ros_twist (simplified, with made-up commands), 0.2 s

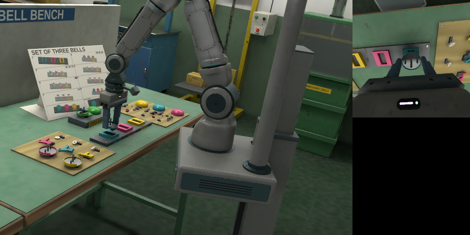R 422 -67 58, 0 0 -100, 41 91 0, 54. Base. Camera 225 1330 595, -2 -95 -32, -99 -3 15

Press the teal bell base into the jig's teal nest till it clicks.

twist: {linear: {x: 0.000, y: -0.001, z: -0.032}, angular: {x: 0.00, y: 0.00, z: 0.00}}
gripper: {position: 0.045}
cmd_vel: {linear: {x: 0.000, y: 0.000}, angular: {z: 0.00}}
